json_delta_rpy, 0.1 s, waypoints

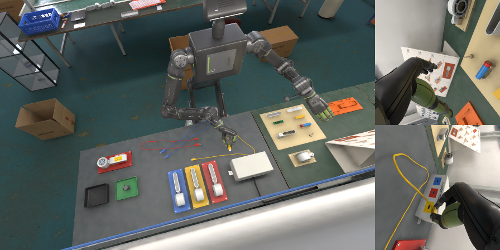R 490 -52 98, 71 -14 -69, 20 98 0, 3, tips 15 34 124, 16 59 125, 7 45 63, -10 43 56, -22 41 51. L 451 494 163, 6 73 -68, -100 9 1, 96, tips 15 12 123, 21 -106 124, 4 -106 125, -13 -107 122, -28 -104 102. Base. Camera 821 -311 1043, -49 5 -87, 23 97 -7

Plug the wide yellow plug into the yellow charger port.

{"right": {"position": {"x": 23.0, "y": 27.4, "z": -16.0}, "rotation": {"roll": 0.1, "pitch": 0.0, "yaw": 12.3}, "grip": 0.00, "thumb": {"thumb_x": 2.0, "thumb_y": 17.7, "thumb_z": -5.9}, "index": {"index_x": 2.9, "index_y": -16.8, "index_z": -6.6}, "middle": {"middle_x": 0.0, "middle_y": 0.0, "middle_z": -0.1}, "ring": {"ring_x": -0.2, "ring_y": 0.5, "ring_z": 0.7}, "little": {"little_x": 0.7, "little_y": 0.0, "little_z": 0.9}}, "left": {"position": {"x": -0.5, "y": 0.2, "z": 0.1}, "rotation": {"roll": 0.1, "pitch": -0.6, "yaw": 0.0}}, "base": {"forward": 0.4, "left": 0.6, "turn_left": 0.0}}
